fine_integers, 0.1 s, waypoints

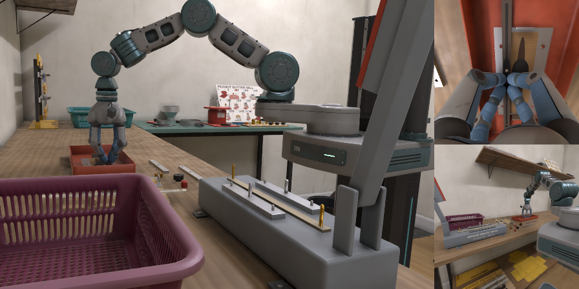R 575 -373 27, 0 0 -100, 59 -81 0, 11, tips 0 -15 158, 15 0 158, 0 15 158, -15 0 158. Camera 871 664 230, -54 -83 -15, -84 54 3
57462,-37345,2708,-29836,-9789,19,1093,0,-1487,15768,1495,0,15811,0,1506,15773,-1493,0,15762

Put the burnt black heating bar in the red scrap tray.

57460,-37369,2762,-29817,-9777,-11,0,0,-1487,15567,1296,0,15511,0,1306,15473,-1393,0,15462
